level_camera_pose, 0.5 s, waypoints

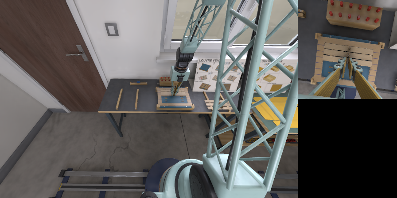R 219 630 597, 1 100 1, 100 -1 -1, 10. Base. Head 0 50. Camera 707, 0 77 64, 100 0 0
R555658399501600501600499499010 B500500500 E500500

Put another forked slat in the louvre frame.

R555659399500600500600500500001 B500499500 E503500
